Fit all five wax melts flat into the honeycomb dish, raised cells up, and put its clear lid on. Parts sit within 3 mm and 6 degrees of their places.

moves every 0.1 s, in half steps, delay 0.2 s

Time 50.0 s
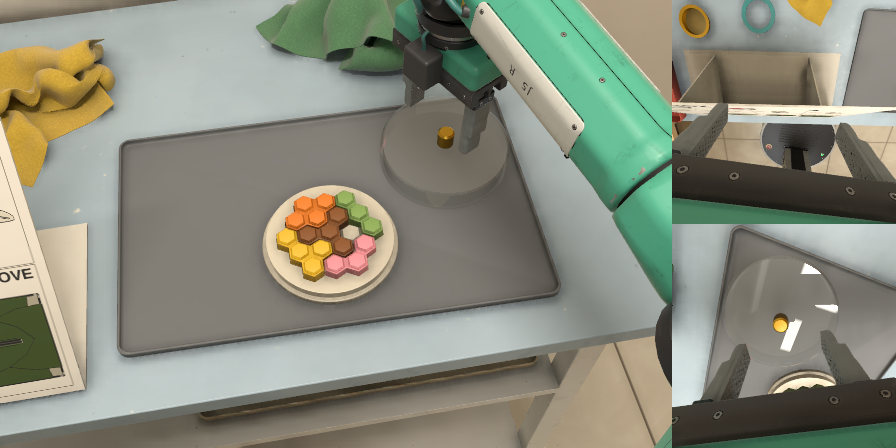C555 R525660384500600500561500421073e565615300 L394597352500600500600500502110e330566289

hold
R500498498
R502502498502500500463
R502508500
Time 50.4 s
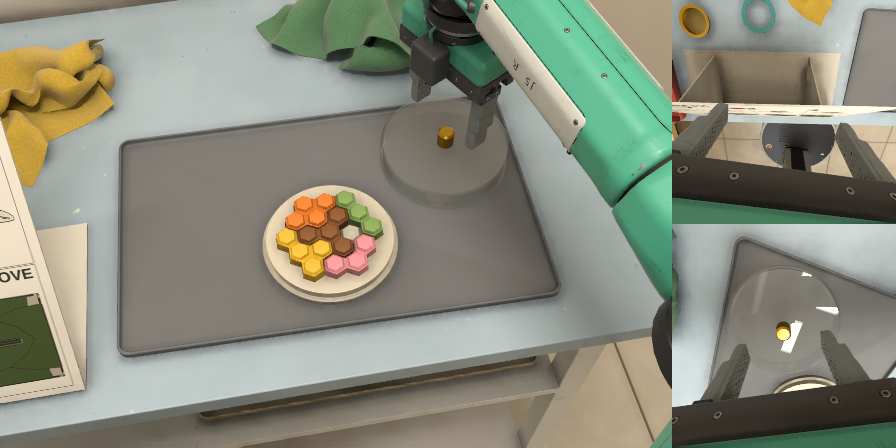C555 R526660385501600501562500421073e565614300 L394597352500600500600500502110e330566289

R502518500
R500524498
R500526498
R500524498
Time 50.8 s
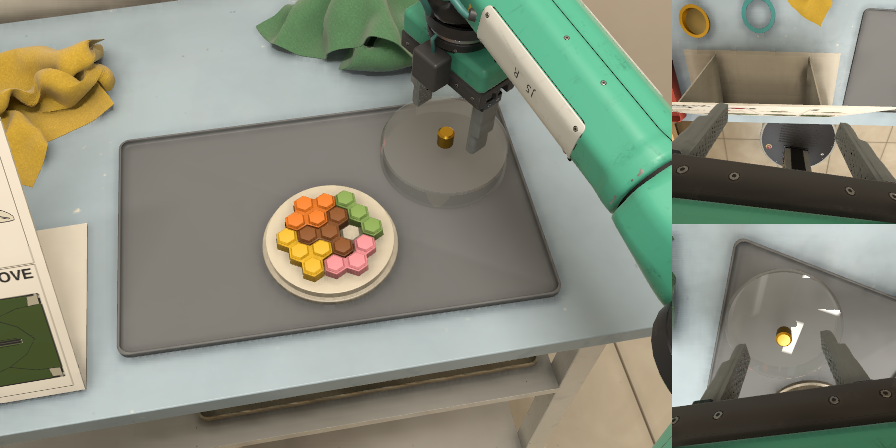C555 R527663386501600501562501421073e565615300 L394597352500600500600500502110e330566289

R498520498
R498514498
R500508498
hold
